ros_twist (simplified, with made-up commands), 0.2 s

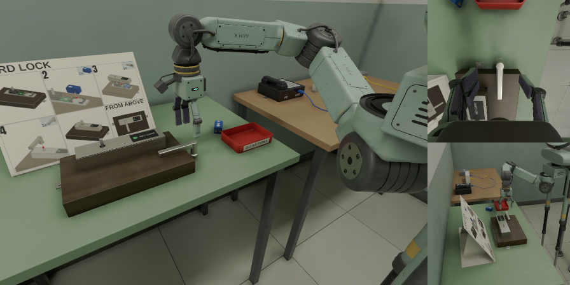R 643 152 936, 0 0 -100, -100 9 0, 80. Base. Camera 142 446 1239, 68 -52 -53, -60 -80 2

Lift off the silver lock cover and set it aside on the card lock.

twist: {linear: {x: 0.086, y: 0.177, z: 0.070}, angular: {x: 0.00, y: 0.00, z: 0.00}}
gripper: {position: 0.080}
cmd_vel: {linear: {x: 0.000, y: 0.000}, angular: {z: 0.00}}
